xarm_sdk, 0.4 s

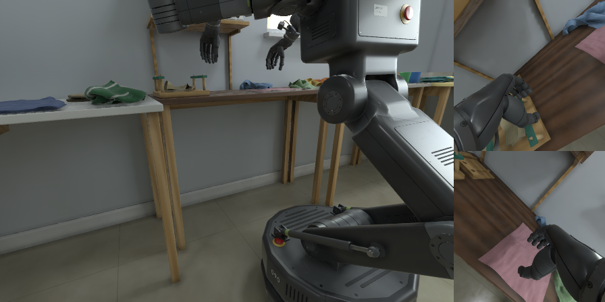R 512 -78 899, 10 3 -99, 97 20 10, 60, tips 15 10 124, 21 86 126, 4 85 125, -12 82 122, -27 82 109. L 547 238 935, 0 0 -100, -100 8 0, 46, tips 15 -16 125, 21 -78 125, 4 -78 125, -12 -78 122, -28 -81 110. Base. Camera -452 625 848, 87 -38 -32, -41 -91 -3
right.set_servo_cartesian([511.7, -77.9, 898.6, 174.0, -0.4, 101.9])
right.set_gripper_position(533)
right.move_thumb(15.0, 10.0, 124.4)
right.move_index(20.9, 85.8, 125.6)
right.move_middle(4.3, 84.7, 125.5)
right.move_ring(-12.4, 82.0, 121.6)
right.move_little(-27.4, 81.8, 109.2)
left.set_servo_cartesian([546.6, 237.7, 935.0, 179.9, 0.2, -94.8])
left.set_gripper_position(410)
left.move_thumb(14.8, -16.3, 124.5)
left.move_index(20.9, -77.6, 125.5)
left.move_middle(3.8, -77.6, 125.1)
left.move_ring(-12.2, -77.8, 121.6)
left.move_little(-27.6, -80.5, 109.5)
base.move(0.0, 0.0, 0.0)

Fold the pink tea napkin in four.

right.set_servo_cartesian([527.6, -124.3, 893.7, 176.6, -0.1, 101.0])
right.set_gripper_position(457)
right.move_thumb(15.0, 11.4, 124.4)
right.move_index(20.9, 81.1, 124.7)
right.move_middle(4.3, 78.2, 125.5)
right.move_ring(-12.5, 78.0, 121.6)
right.move_little(-27.4, 80.7, 109.5)
left.set_servo_cartesian([556.3, 160.2, 924.4, 180.1, -0.2, -97.3])
left.set_gripper_position(412)
left.move_thumb(14.9, -16.1, 124.5)
left.move_index(20.9, -78.0, 125.4)
left.move_middle(3.8, -77.7, 125.1)
left.move_ring(-12.2, -77.9, 121.6)
left.move_little(-27.5, -80.7, 109.5)
base.move(0.1, 0.1, 0.0)
